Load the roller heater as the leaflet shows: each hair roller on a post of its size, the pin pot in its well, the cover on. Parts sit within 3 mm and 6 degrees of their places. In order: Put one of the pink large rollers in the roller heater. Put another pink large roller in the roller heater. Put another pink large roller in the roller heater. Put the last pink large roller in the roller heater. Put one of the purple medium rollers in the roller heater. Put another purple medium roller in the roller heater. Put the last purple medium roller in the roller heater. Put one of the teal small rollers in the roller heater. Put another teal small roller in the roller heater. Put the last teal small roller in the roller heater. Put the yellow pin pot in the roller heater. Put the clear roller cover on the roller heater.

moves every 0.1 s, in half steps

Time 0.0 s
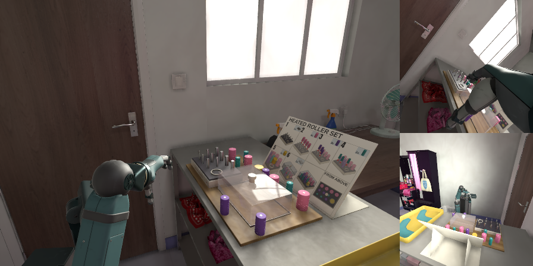C519 R468586393511588547530452583096t515488623i521606624m504606625e446635308

hold
B500500498
B500500492
B499500484
B499500476
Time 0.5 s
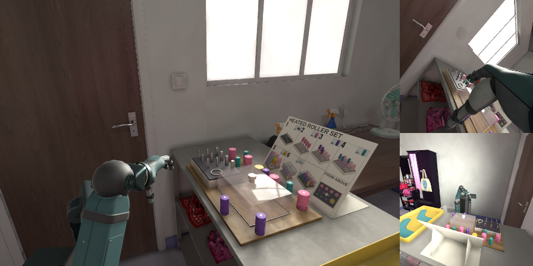C519 R469586392512588546531452582096t515488623i521606624m504606625e445635308

B498500468
B498500460
R500500500 B497500452
B497500446
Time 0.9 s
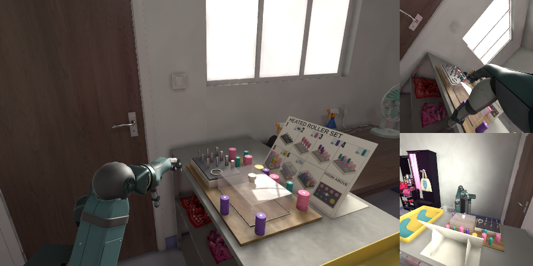C519 R475586388517588545540452578096t515488623i521606624m504606625e443635307

B497500439
B497500434
R502500498 B496500428
B496500424
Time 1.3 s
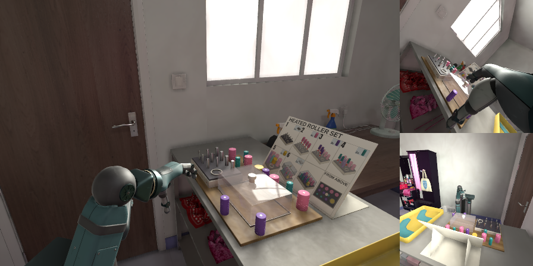C519 R485586380525588541554452569096t515488623i521606624m504606625e438635306

B496500420
R500500500500500500500 B496500417
B495500414
B495500412
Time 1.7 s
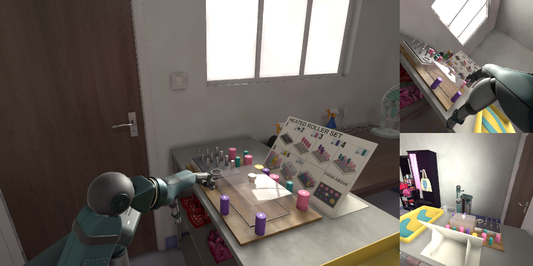C519 R495586367534588534569452555096t515488623i521606624m504606625e432635306

B495500411
B496500411
B496500411
B495500413
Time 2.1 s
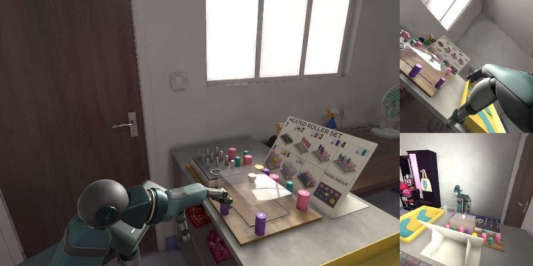C519 R502586350541588524580452536096t515488623i521606624m504606625e426635307

B495500415
B495500417
B496500420
B496500425
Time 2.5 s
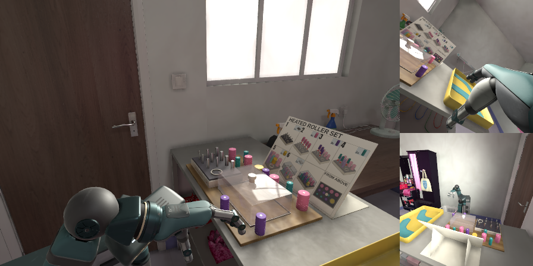C519 R505586334546588514586452516096t515488623i521606624m504606625e420635310

B497500431
B497500436
B497500442
B497500449
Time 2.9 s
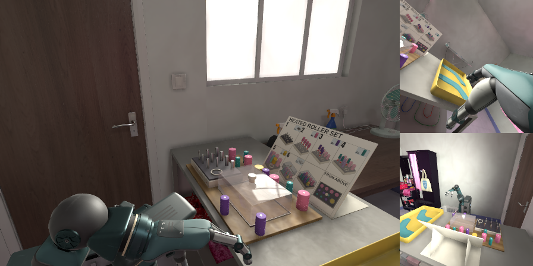C519 R504586321548588505588452500096t515488623i521606624m504606625e417635313

B497500456
B498500464
B498500472
B499500480
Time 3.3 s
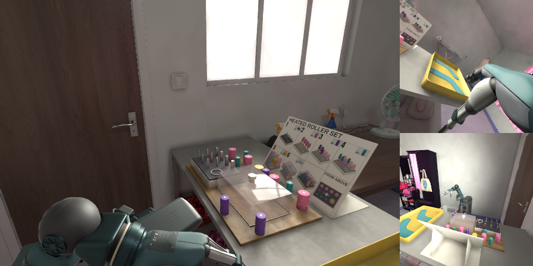C519 R503586314548588500587452491096t515488623i521606624m504606625e415635315

B499500488
R500500500 B498500495
B493500499
B483500501
